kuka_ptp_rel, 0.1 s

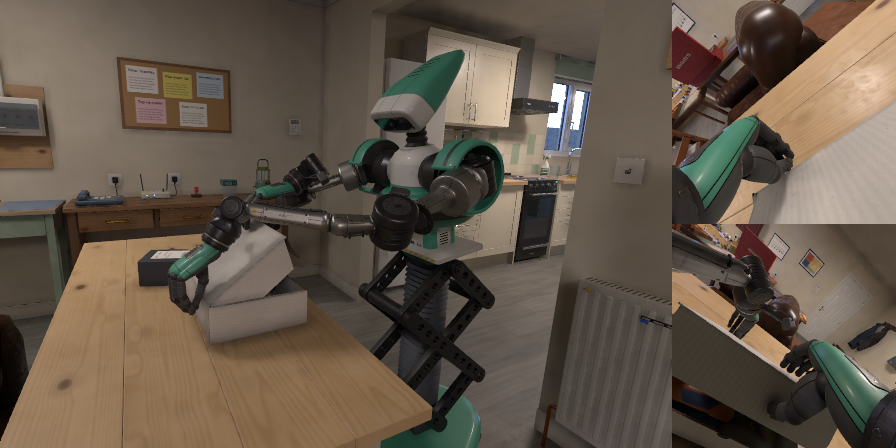R joints 72 32 -63 121 21 -94 66, 528 -32 993, 32 1 -95, 95 4 32, 54, tips 15 12 124, 21 81 125, 4 81 125, -12 82 121, -27 83 109. L joints 79 13 -62 52 41 -67 35, 714 93 867, -5 0 -100, -100 0 5, 0, tips 15 -42 123, 21 -51 126, 4 -50 125, -13 -51 122, -28 -53 109. Torso joints 220. Base. Camera 807 875 1205, -47 -86 -21, -88 48 3

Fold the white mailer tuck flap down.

R: PTP_REL {A1 -0.35, A2 0.18, A3 -0.38, A4 0.09, A5 -0.87, A6 0.51, A7 0.27}
R: GRIP(39.5)
